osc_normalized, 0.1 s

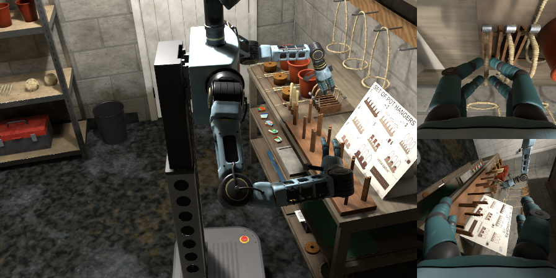R 391 -215 1010, 4 92 -39, 20 37 91, 112, tips 19 -66 131, 19 66 131, -19 66 131, -19 -66 131. L 572 465 879, 33 6 -94, -17 98 0, 8, tips 19 12 131, 19 -12 131, -19 -12 131, -19 12 131. Base. Camera 50 -1322 1931, -3 81 -59, 100 -1 -7

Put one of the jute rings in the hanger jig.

[0.000, 0.000, 0.000, 0.000, 0.000, 0.000, -1.00, 0.000, 0.000, 0.000, 0.000, 0.000, 0.000, 0.000, 0.000, 0.000, 0.000, 0.000, 0.000, 0.000, 0.000, 0.000, 0.000, 0.000, 0.000, 1.00, 0.000, -0.008, 0.000, 0.000, 0.007, 0.000, 0.000, 0.007, 0.000, 0.000, -0.007, 0.000, 0.000, 0.000, 0.000]
